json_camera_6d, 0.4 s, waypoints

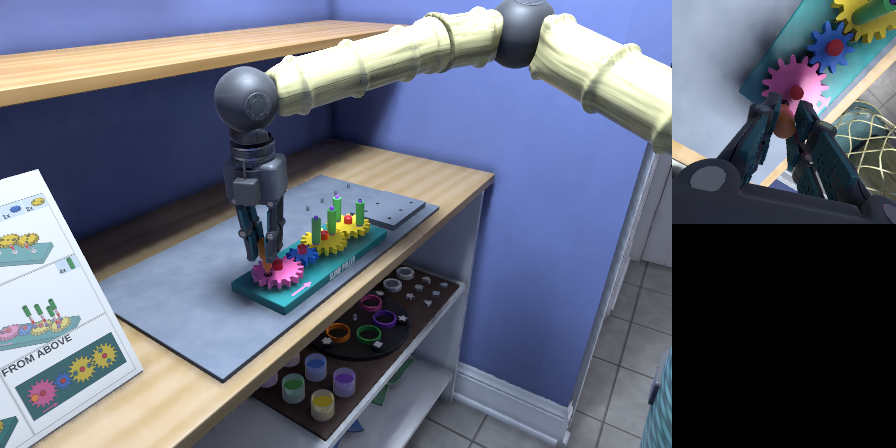R -113 33 780, 3 87 49, 97 8 -21, 18. Base. Camera 491, 0 -89 -45
{"arm": {"position": [-0.113, 0.033, 0.780], "rotation": [0.223, -0.484, 0.846, 0.974, 0.081, -0.211], "gripper": 0.018}, "base": [0.000, 0.000, 0.000]}

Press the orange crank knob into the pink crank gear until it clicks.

{"arm": {"position": [-0.113, 0.034, 0.781], "rotation": [0.223, -0.483, 0.847, 0.974, 0.082, -0.210], "gripper": 0.000}, "base": [0.000, 0.000, 0.000]}
